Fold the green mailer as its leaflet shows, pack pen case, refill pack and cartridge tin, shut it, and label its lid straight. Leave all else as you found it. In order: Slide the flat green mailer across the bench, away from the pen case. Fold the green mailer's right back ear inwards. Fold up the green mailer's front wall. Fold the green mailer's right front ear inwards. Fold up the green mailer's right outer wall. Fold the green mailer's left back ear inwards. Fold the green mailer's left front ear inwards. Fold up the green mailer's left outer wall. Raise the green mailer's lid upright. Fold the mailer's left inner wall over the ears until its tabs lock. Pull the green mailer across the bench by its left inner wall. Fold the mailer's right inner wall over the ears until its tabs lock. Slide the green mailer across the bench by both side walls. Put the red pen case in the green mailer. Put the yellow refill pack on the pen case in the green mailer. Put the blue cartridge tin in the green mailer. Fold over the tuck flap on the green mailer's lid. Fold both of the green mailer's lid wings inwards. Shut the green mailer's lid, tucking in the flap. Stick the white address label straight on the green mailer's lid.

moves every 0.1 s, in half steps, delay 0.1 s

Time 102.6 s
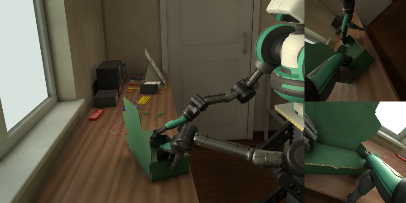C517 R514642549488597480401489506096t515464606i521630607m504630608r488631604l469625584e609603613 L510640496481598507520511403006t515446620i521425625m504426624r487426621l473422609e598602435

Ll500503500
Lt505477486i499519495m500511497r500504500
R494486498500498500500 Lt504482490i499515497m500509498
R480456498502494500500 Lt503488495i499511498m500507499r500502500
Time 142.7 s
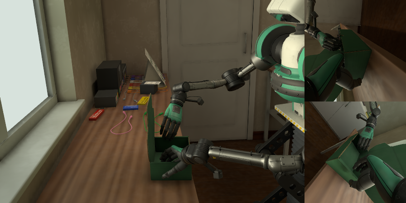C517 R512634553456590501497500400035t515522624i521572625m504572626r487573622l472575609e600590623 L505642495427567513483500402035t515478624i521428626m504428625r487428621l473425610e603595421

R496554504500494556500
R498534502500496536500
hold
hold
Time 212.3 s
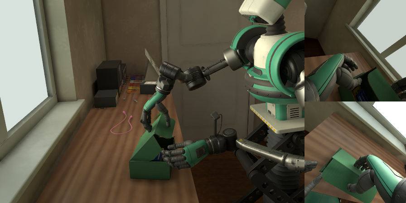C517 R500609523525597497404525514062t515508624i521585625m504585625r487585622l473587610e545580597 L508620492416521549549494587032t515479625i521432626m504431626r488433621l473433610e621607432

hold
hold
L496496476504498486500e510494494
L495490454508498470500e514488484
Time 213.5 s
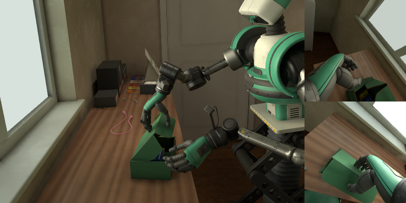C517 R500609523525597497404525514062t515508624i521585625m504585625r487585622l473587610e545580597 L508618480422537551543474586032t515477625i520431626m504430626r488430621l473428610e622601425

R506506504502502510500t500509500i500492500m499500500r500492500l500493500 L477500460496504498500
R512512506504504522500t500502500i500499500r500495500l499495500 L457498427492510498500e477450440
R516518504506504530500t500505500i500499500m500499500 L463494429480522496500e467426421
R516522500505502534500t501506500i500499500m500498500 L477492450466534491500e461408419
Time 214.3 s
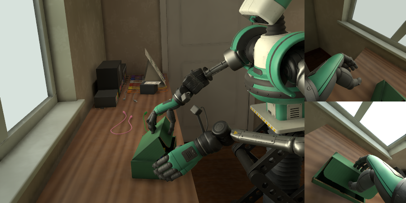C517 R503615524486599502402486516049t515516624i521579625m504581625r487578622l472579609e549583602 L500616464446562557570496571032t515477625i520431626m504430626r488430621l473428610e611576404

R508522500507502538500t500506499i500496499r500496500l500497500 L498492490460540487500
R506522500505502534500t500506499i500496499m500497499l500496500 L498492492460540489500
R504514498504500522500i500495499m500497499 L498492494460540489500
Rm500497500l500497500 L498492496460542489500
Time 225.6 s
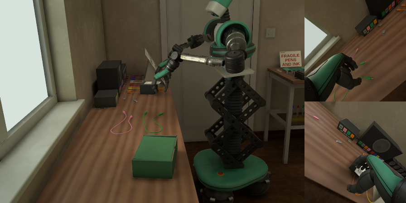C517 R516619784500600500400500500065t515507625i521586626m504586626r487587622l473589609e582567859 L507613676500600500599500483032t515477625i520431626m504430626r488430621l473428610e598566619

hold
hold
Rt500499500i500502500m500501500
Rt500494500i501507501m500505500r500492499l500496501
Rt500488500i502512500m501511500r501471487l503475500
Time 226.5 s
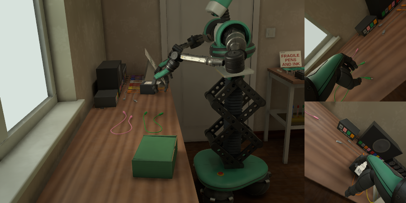C517 R516619784500600500400500500096t515491624i523603625m506603626r489543587l479542591e582567859 L507613676500600500599500483032t515477625i520431626m504430626r488430621l473428610e598566619

hold
Rr500500498l500501497
hold
R504502506498500510500t500509502i500498500m500495501l500500499
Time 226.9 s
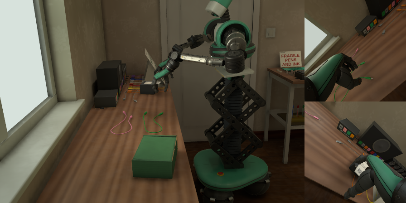C517 R516619784500600500400500500096t515488623i524601626m506606625r490540567l479539561e582567859 L507613676500600500599500483032t515477625i520431626m504430626r488430621l473428610e598566619

R510510518496502534500t500514502i500493500m500489501
R518516528492504552500t500515501i500492499m500488500
R524518530492502558500t500511500m500489500
R522518528492502560500t500509500i500493499m500489500
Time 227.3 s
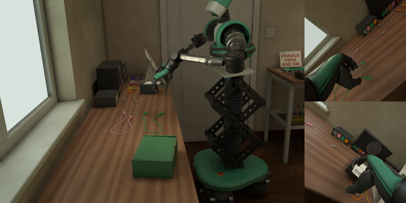C517 R518621788473596496404473502076t515503625i523592626m506595625r490540566l479539560e591565864 L507613676500600500599500483032t515477625i520431626m504430626r488430621l473428610e598566619

R520518526490502560500t500509500i500489500m500488500
R518522528490502558500t500504500i500494500m500490500
R518524528492502558500t500502500i500495500m500495500
R518526528492502562500t500498500i501500500m500500499
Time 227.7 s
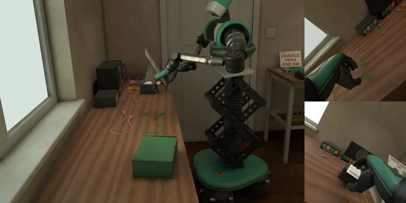C517 R521625794435575491424435505057t515511625i523584625m506582626r490540566l479539560e602566866 L507613676500600500599500483032t515477625i520431626m504430626r488430621l473428610e598566619

R514526528490502562500t501509499i500494500m500496499r500500499l500500499e496554478
R502528526490502560500t500501500i500497500m500499500r500501500
R474532518492502550500t500505500i500496500m500496500
R456534512496502536500t500498500i500501500m500501500r500500501
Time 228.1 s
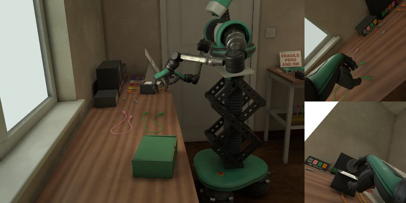C517 R521629799409539487460409511050t515515625i524579625m506580625r490540566l478539559e602577862 L507613676500600500599500483032t515477625i520431626m504430626r488430621l473428610e598566619

R466520506498502520500l500500501
hold
R500498500500500500500
Rr500500499
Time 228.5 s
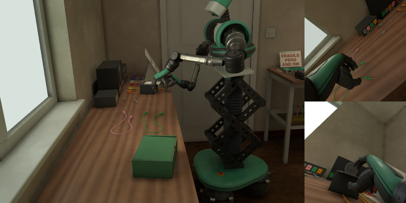C517 R515632800404527487472405513052t515514624i524580625m506580625r490540567l478539560e598586856 L507613676500600500599500483032t515477625i520431626m504430626r488430621l473428610e598566619

R496500500t500504500i500497500m500497500
R482500498t500505500i500495500m500495500
R468500496t500505500i500495500
R464500496500502500500t500504500i500495500m500496500
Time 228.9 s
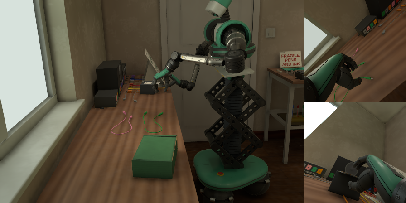C517 R513632799405527487472405513045t515517625i524577625m506577625r490540566l478539560e598586855 L507613676500600500599500483032t515477625i520431626m504430626r488430621l473428610e598566619

R466498496t500504500i500495500m500496500
R480498498t500504500i500495500m500496500
Rt500504500i500495500m500496500
Rt500504500i500495500m500496500
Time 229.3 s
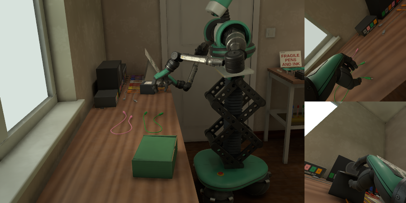C517 R507632799404527488472405513035t515522625i524571625m506572625r490540566l478539560e595588853 L507613676500600500599500483032t515477625i520431626m504430626r488430621l473428610e598566619

Rt500505500i500495500m500496500
Rt500505500i500495500m500496500
Rt500505500i500495500m500496500
Rt500505500i500495500m500496501
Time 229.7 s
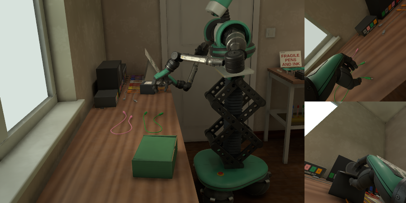C517 R507632799404527488472405513024t516527625i524564625m506567625r490540566l478539560e595588853 L507613676500600500599500483032t515477625i520431626m504430626r488430621l473428610e598566619

Rt499505500i500495500m500496501
Rt499505500i500495500m500495500
R500496500t500505500i500494500m500494500
R500486500t500505500i500494500m500494500
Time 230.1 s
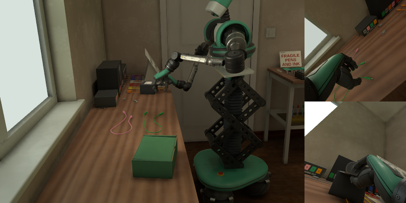C517 R507632799404527488472405513010t515534625i524557626m506560626r490540566l478539560e595588854 L507613676500600500599500483032t515477625i520431626m504430626r488430621l473428610e598566619

R500476500t500505500i500494500m500495500
R500472500t500505500i500495500m500494500
R500474500t500505500m500494500
R500482500t500503499m500499499
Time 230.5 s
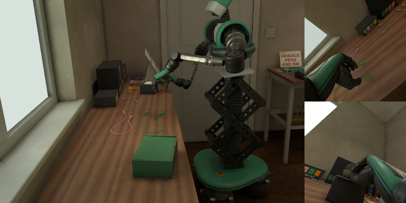C517 R507627799404527488471405513000t515538625i524552626m506554626r490540566l478539560e596585855 L507613676500600500599500483032t515477625i520431626m504430626r488430621l473428610e598566619

Rt501508497i499494498m500498498r500500499l501500499
Rt501513495i498492497m500495497r500500497l501500497
R502500500t502516494i498492497m500494497
Rr500500497l501500497
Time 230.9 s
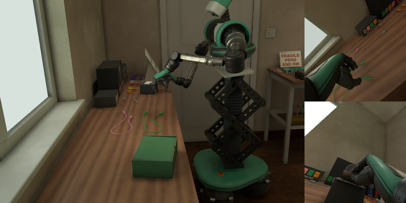C517 R507626799404527488472405513000t515540624i524550626m506552625r490540563l479539558e596584856 L507613676500600500599500483032t515477625i520431626m504430626r488430621l473428610e598566619

Rr500500497l501501497
Rm499494497r500500497
Rr500500497l500500498
R500498502r500500497l500500498
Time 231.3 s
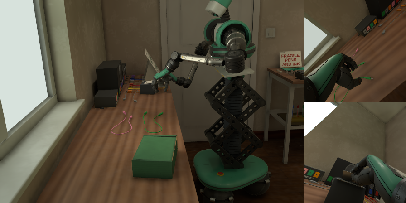C517 R507626799404527488472405513000t515540624i525550626m506552625r490540560l479540555e596584856 L507613676500600500599500483032t515477625i520431626m504430626r488430621l473428610e598566619

Rl500500498
hold
Rr499501498l500501498
R506472500
R512430500
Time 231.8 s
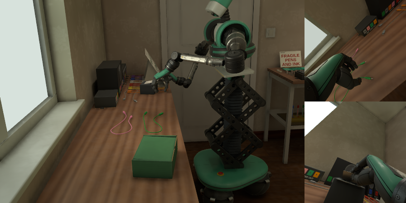C517 R507626799404527488472405513000t515540624i525550626m506552625r490540558l479540552e596584856 L507613676500600500599500483032t515477625i520431626m504430626r488430621l473428610e598566619

R516408490500498500500i497492497r500502499l500501499
R516410470500496500500e504458522
R510432442500494500500e490488504
R503464416500492500500e478524484
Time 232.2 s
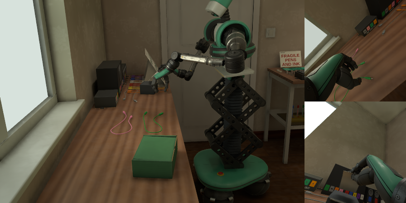C517 R510609796405527487471405513000t515540624i524550626m506552625r490542556l478541551e598575862 L507613676500600500599500483032t515477625i520431626m504430626r488430621l473428610e598566619

R499488402500490500500
R497496400500490500500
R497500426500492502500
R500500466
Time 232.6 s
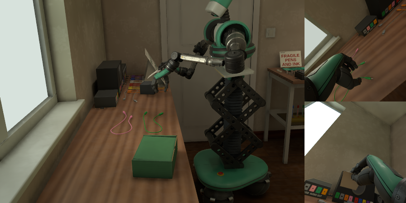C517 R510604776406527481470405511000t515540624i524550626m506552625r490542556l478542551e593584856 L507613676500600500599500483032t515477625i520431626m504430626r488430621l473428610e598566619

R502500494500498500500
hold
hold
hold
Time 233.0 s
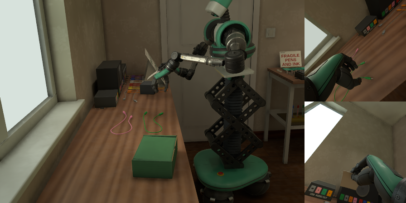C517 R510604772406527479470405511000t515540624i524550626m506552625r490542556l478542551e592586854 L507613676500600500599500483032t515477625i520431626m504430626r488430621l473428610e598566619

hold
R498500500
hold
hold
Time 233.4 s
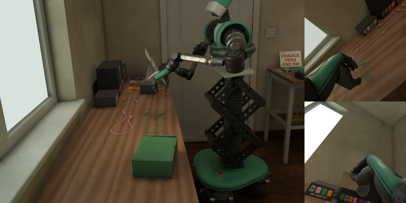C517 R510604772406527479470405510000t515540624i524550626m506552625r490542556l478542551e592586854 L507613676500600500599500483032t515477625i520431626m504430626r488430621l473428610e598566619

hold
R500500500 B500501500
B500504500
B500508500
B500512500
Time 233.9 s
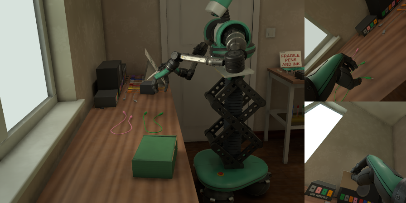C517 R510604771406527479470405511000t515540624i524550626m506552625r490542556l478542551e592586853 L507613675500600500599500483032t515477625i520431626m504430626r488430621l473428610e598566618

B500516500
B500521500
B500524500
B500528501
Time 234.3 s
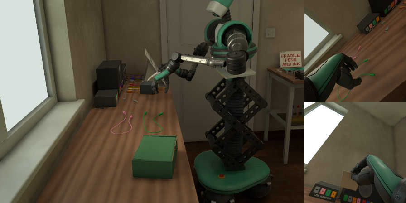C517 R510604763406527479470405511000t515540624i524550626m506552625r490542556l478542551e592586846 L507613667500600500599500483032t515477625i520431626m504430626r488430621l473428610e598566611

B500531501
B500535500
B500538500
B500541500
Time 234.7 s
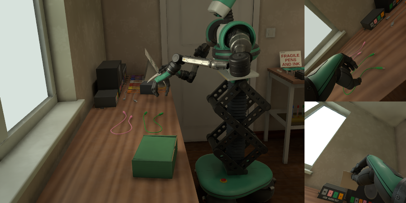C517 R510604749406527479470405511000t515540624i524550626m506552625r490542556l478542551e591586833 L507613653500600500599500483032t515477625i520431626m504430626r488430621l473428610e599566598

B501544501
B501547501
B500550501
B500552500
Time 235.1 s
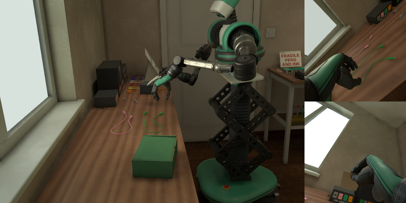C517 R510604726406527478470405510000t515540624i524550626m506552625r490542556l478542551e591586808 L507613630500600500599500484032t515477625i520431626m504430626r488430621l473428610e599566573

B500554500
Rt501514495r500501500 B500556501
B500558501
B500559501
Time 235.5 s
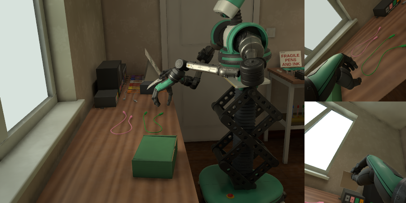C517 R510604704406527478470405510000t514540624i524550626m506552625r490543556l478542551e591586790 L508613608500600500599500484032t515477625i520431626m504430626r488430621l473428610e599566555

B500561500
B500562500
B500562501
B500562501
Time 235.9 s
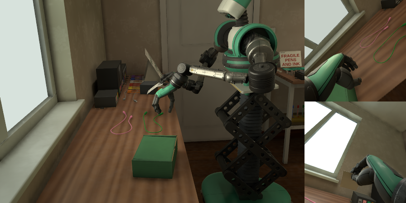C517 R511604673406527478470405510000t514540624i524550626m506552625r490543556l478542551e591586756 L508613578500600500599500484032t515477625i520431626m504430626r488430621l473428610e600566521

B501563501
B501563501
B500563501
B500562500
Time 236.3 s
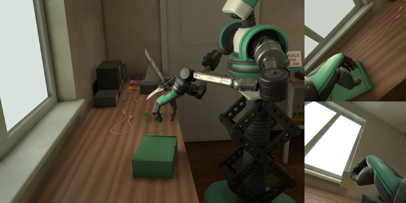C517 R511604649406527478470405510000t514540624i524550626m506552625r490543556l478542551e591586735 L509613553500600500599500484032t515477625i520431626m504430626r488430621l473428610e600566500

B500561500
B500560501
B500559501
B500557501
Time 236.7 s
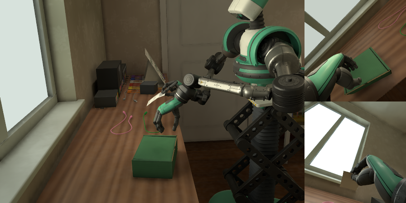C517 R511604619406527478470405510000t514540624i524550626m506552625r490543556l478542551e592586702 L509613523500600500599500484032t515477625i520431626m504430626r488430621l473428610e601566467

B500555500
B500553500
B501551500
B501548501
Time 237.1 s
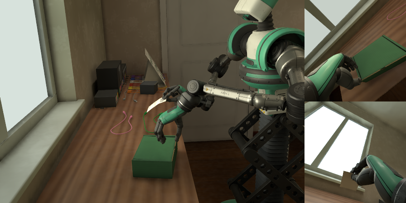C517 R512604598406527478470405510000t514540624i524550626m506552625r490543556l478542551e592586684 L510613502500600500599500484032t515477625i520431626m504430626r488430621l473428610e601566449

B500546501
B500543501
B500540500
B500536500
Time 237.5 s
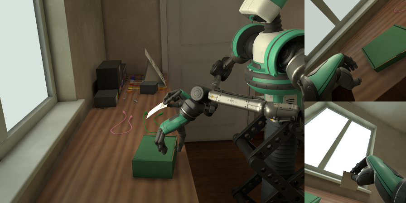C517 R512604578406527478470405510000t514540624i524550626m506552625r490543556l478542551e592586663 L510613482500600500599500485032t515477625i520431626m504430626r488430621l473428610e602566428

B500533500
B500529501
B500525501
B500522500
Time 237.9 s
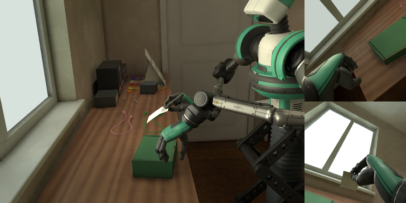C517 R512604562406527477470405510000t514540624i524550626m506552625r490543556l478542551e592586646 L511613467500600500599500485032t515477625i520431626m504430626r488430621l473428610e603566411

B500518500
B500514500
B500510500
B500506500
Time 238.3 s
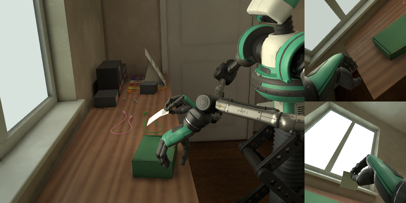C517 R512604556406527477470405510000t514540624i524550626m506552625r490543556l478542551e592586639 L511613460500600500599500485032t515477625i520431626m504430626r488430621l473428610e603566405

hold
hold
R498500496 L498498510t500497500i501501500m500501500
R491506458500502500500 L485492548500506500500t500493500i501506500m500506500r500506500l500506500
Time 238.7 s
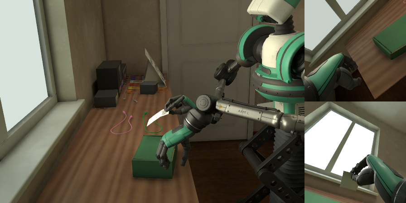C517 R512604556406527477470405510000t514540624i524550626m506552625r490543556l478542551e592586639 L511613460500600500599500485031t515477625i521431626m504430626r488430621l473428610e603566404

R480512415 L472486589500510500500r500510500l500510500
R474516399500504500500 L465482611500512500500t500494500i500506500m500506500r500505500l500505500
R476514405 L465482615500512500500t500495500i500505500m500506500r500505500l500505499
R487508442e475526447 L467482615500512502500t500497499i499503499m500502499
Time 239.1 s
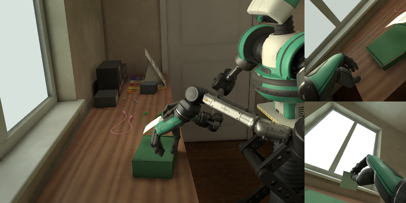C517 R508607538406526479471405511000t514540624i524550626m506552625r490543556l478542551e587596627 L505610479501600500597499478017t515469625i521437626m504436626r488437622l473436610e590578413

R498502480500500498500 L467480613500512502500t501485495i499509497m500505498l500502500
L467480613500512502500t500496499i500502499m500502499
L467482613500514500500t501490497i500505499m500504499
R500498502 L467482613500514500500t502487495i500507498m500504499e434494584
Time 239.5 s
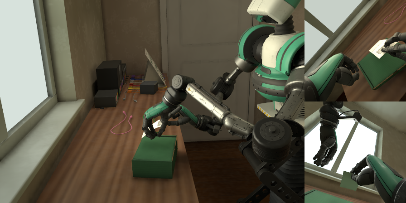C517 R507608533406527480470405511000t514540624i524550626m506552625r490543556l478542551e584600620 L497606504500600500595499469003t515460622i521443624m504441624r488440622l472438609e573584431

L465482613502512502500t502486494e440486587
Rt502513495i498493497 L465482613502512502500t499510504i500495502m500497502
L469484605500510502500t499512504m500496502
L482490564500506502500
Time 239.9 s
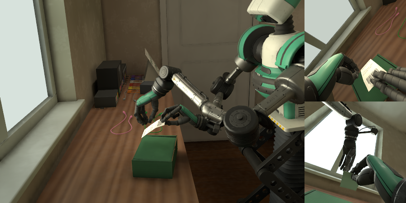C517 R507607533406527480470405511000t514540624i524550626m506552625r490543556l478542551e584599620 L490603529501600499591499460001t515458622i521443625m504442625r488440622l473438609e559582450

L494496520
hold
hold
hold
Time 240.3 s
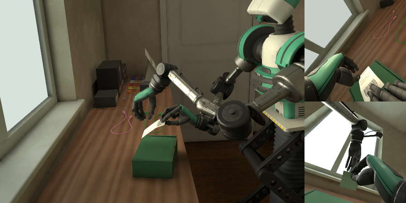C517 R507608533406527480470405511000t515540624i524550625m506552625r490543556l478542551e584599620 L488602534500600499591500458010t515466624i521440626m504440625r488440622l473438609e556580458

hold
R500514500 L502514500
R500528498 L504530498
R500534498 L504538498
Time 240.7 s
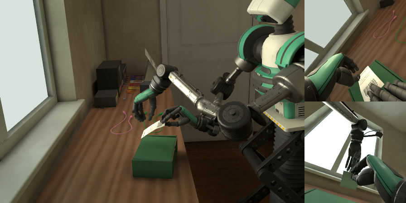C517 R507610533406527480470405511000t515540624i524550625m506552625r490543556l478542551e584600620 L488604535500600499591500458010t515466624i521440626m504440625r488440622l473438609e556581457

R500534498 L502538498
R500534498 L502536498
R502532498 L504536500
R508528498498498494500 L504534500
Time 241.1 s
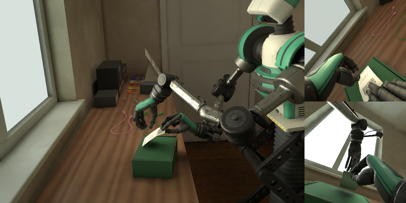C517 R507617533406527480470405511000t515540624i524550625m506552625r490543556l478542551e585601617 L489612534500600499591500458010t515466624i521440626m504440625r488440622l473438609e559584456

R512524498496498486500 L504536498
R512520498496500484500 L504536498
R510520498498500484500 L504538500
R508522498498498482500 L502542500
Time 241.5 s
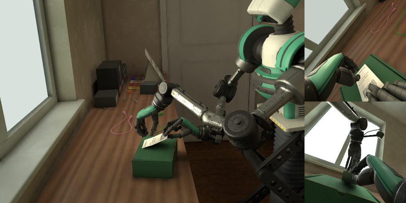C517 R509623532409535478462408513000t515540624i524550625m506552625r490543556l478542551e587603617 L490620534500600499591500458010t515466624i521440626m504440625r488440622l473438609e561587456

R506522498498498484500 L500544500
R504512498498500490500t502513496m500493496 L500536500
L500524500
hold
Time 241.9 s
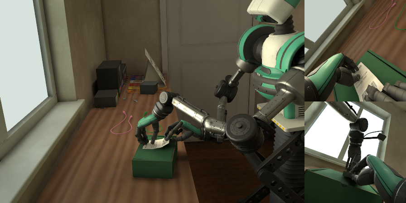C517 R510627532413544477453413513000t515540624i524550625m506552624r490543556l478542551e588603618 L490629534500600499591500458010t515466624i521440626m504440625r488440622l473438609e563590456

L502504500
hold
R500500500
Rt499500500i500503501m501503500l501500500
